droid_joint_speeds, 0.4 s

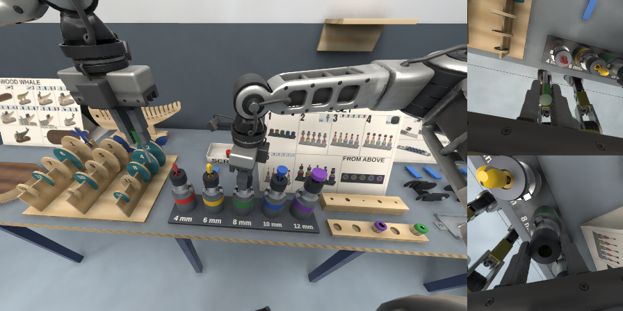R joints 102 36 -98 116 -81 85 -162, 372 -100 155, 0 1 -100, 88 -48 0, 41. L joints 114 33 -90 100 -68 99 -127, 410 112 287, 0 0 -100, -27 -96 0, 15. Torso joints 431. Base. Camera 122 -18 462, 73 -16 -66, -21 -98 0

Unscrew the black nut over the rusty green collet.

[0.00, 0.00, 0.00, 0.00, 0.00, 0.00, -0.05, 0.72, 0.00, 0.00, 0.00, 0.00, 0.00, 0.00, 0.00, 1.00, 0.000, 0.000, 0.000, 0.000]
